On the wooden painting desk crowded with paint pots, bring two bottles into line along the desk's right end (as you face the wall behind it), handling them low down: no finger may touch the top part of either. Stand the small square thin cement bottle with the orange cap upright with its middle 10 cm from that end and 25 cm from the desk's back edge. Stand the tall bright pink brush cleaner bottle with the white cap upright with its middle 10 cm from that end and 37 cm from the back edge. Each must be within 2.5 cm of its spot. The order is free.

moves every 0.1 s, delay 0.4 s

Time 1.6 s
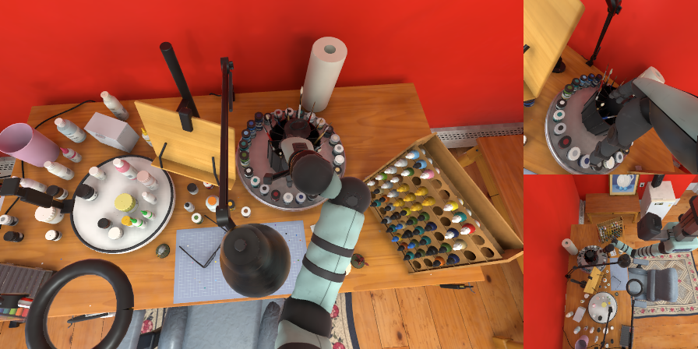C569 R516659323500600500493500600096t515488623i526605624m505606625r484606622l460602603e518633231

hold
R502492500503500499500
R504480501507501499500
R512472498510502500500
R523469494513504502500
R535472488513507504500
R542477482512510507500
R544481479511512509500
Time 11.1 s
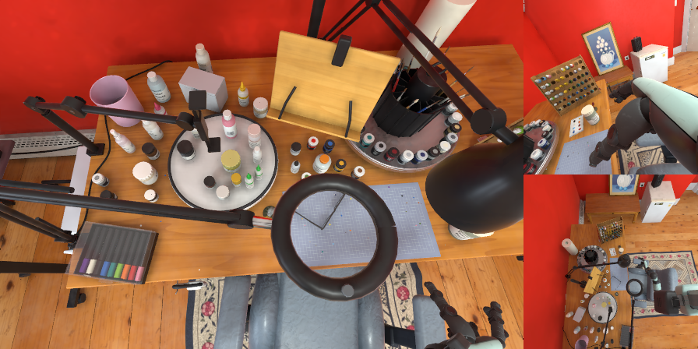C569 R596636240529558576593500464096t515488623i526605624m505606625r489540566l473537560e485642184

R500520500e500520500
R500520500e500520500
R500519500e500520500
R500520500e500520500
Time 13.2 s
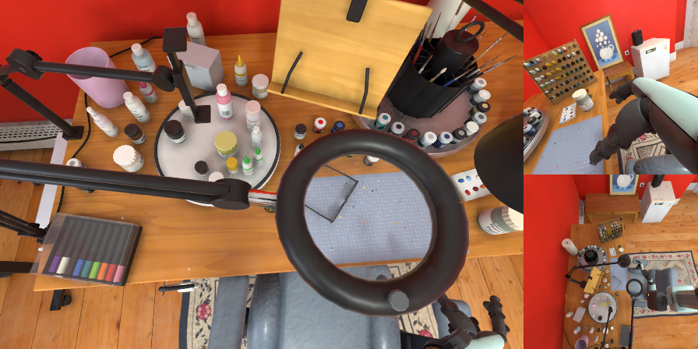C569 R595634243528557577594500466096t515491624i526602626m505603625r489540566l473537560e486644183

R482500541501496500500t500505500i500497500m500495500
R481501540501497500500t500506500m500497500l500500499
R481503538501498500500t499500500i500501500m500499500
R481505535500499500500t499500500i500498500m500499500
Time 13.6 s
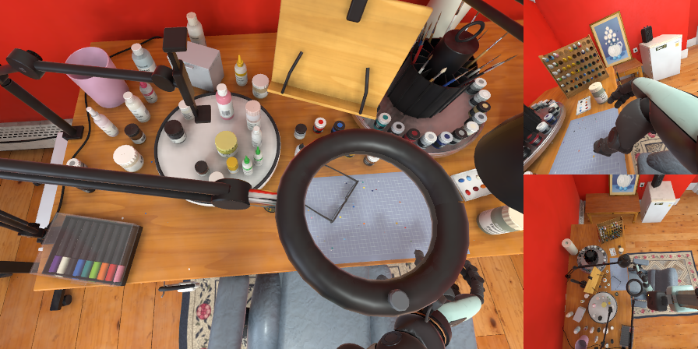C569 R588633259523556580596500472069t515504624i524589626m505589625r489540566l473537560e492644179

R479507532t500499500
R478508531499501501500l500500501
R478508531
R478508532499501500500
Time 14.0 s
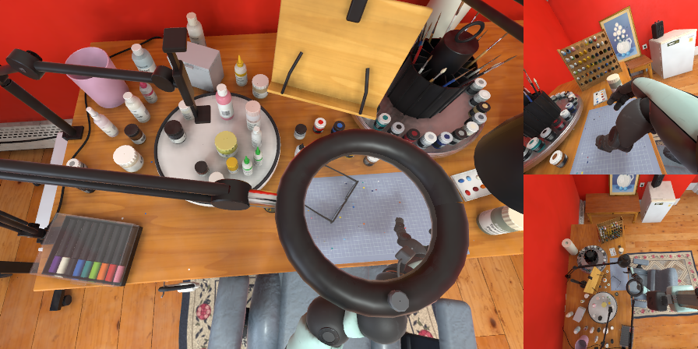C569 R580633276519554582597500477060t515510624i524586626m505585625r489540566l473537559e501645186

R478508531499501500500
R478508531
R478508531499501501500
R478508531
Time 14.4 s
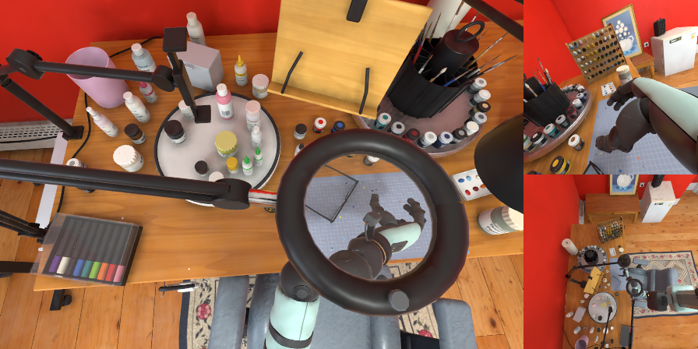C569 R571637291520555581597500476060t515509624i524584626m505584625r489540566l473537560e503645197

R478507532499501500500
R478508531
R478508530500501500500
R480508528499501501500
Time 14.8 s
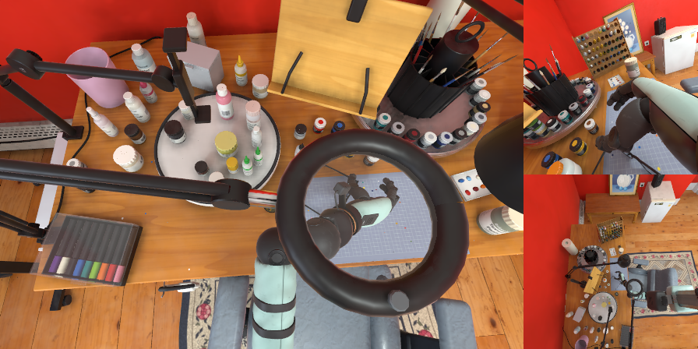C569 R561640304521556580597500475060t515509624i524584626m505584625r489540566l473537560e502643208

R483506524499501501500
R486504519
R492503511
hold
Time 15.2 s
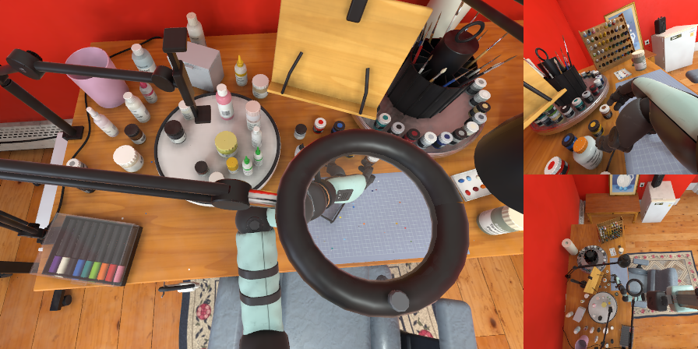C569 R553643317522556580596500474060t515509624i524584626m505584625r489540566l473537560e499640219

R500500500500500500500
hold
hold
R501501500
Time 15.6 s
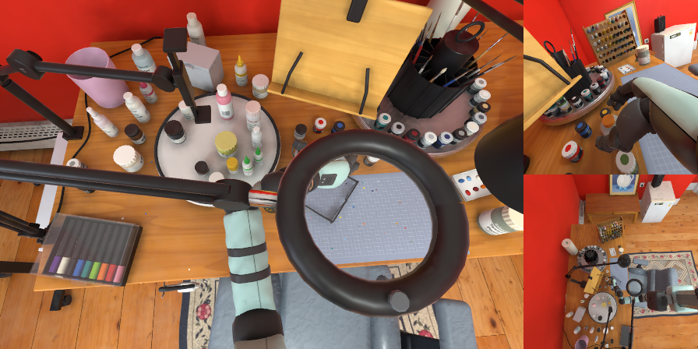C569 R545646327523557579596500472060t515509624i524584626m505584625r489540566l473537560e496637227

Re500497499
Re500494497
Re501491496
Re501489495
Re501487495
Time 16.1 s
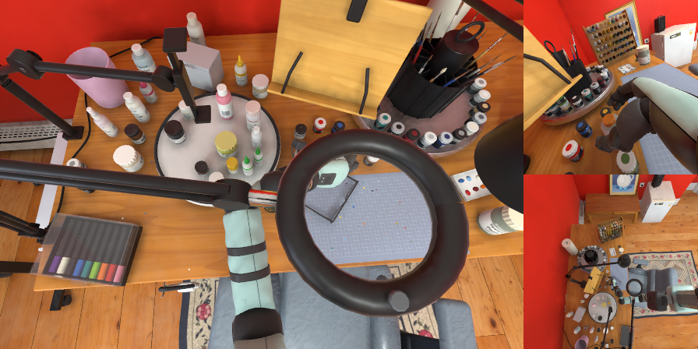C569 R545646327523557579596500472060t515509624i524584626m505584625r489540566l473537560e496637227

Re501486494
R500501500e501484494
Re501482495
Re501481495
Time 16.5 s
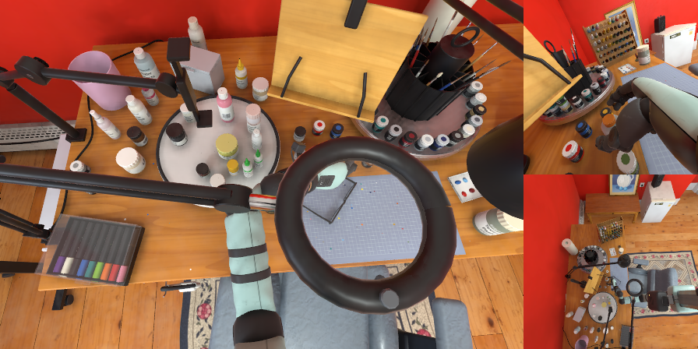C569 R546650327523557579596500472060t515509624i524584626m505584625r489540566l473537560e496637225

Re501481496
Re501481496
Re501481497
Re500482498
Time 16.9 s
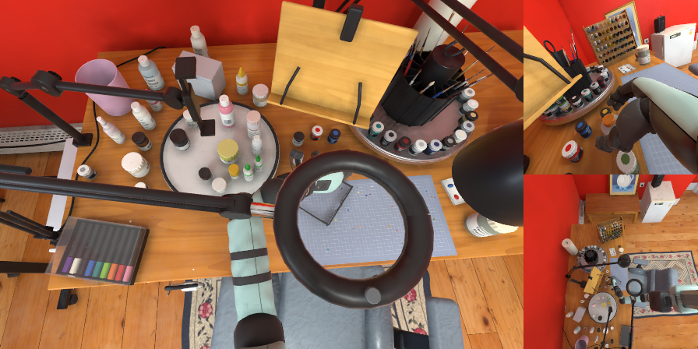C569 R546657327523557579596500472060t515509624i524584626m505584625r489540566l473537560e497637223

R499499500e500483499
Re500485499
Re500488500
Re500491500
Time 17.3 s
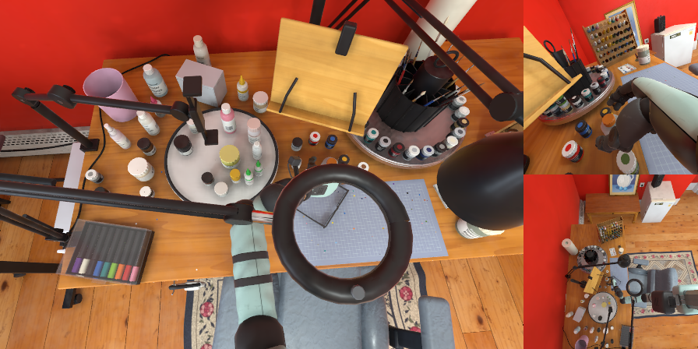C569 R546668327523557579596500472060t515509624i524584626m505584625r489540566l473537560e497639221

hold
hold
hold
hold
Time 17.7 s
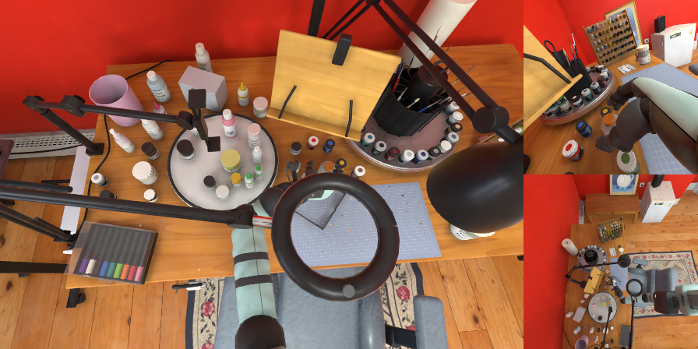C569 R545674327523557579596500472060t515509624i524584626m505584625r489540566l473537560e497639221

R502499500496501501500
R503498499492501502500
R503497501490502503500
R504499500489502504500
